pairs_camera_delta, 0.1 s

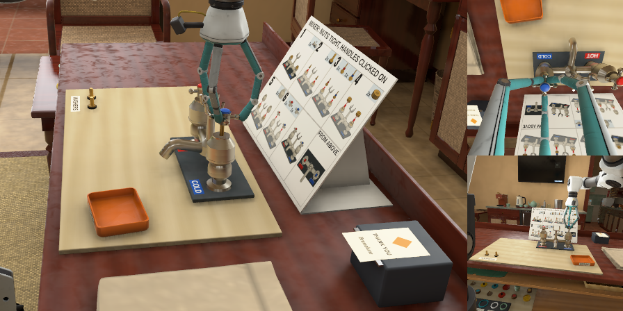R -24 -73 1149, -5 89 46, 28 -42 86, 26, tips 0 -10 197, 7 5 198, -35 19 200. Base. Camera 626, 6 -89 -45

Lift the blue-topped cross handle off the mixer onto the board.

position x=-10 y=-15 z=-5 rotation rx=+0.2 ry=-2.7 rz=-1.3 grip=-14 thumb thumb_x=+0 thumb_y=+5 thumb_z=-1 index index_x=-15 index_y=-2 index_z=-5 middle middle_x=+21 middle_y=-8 middle_z=-5 | base forward=+0 left=+0 turn_left=+0.0
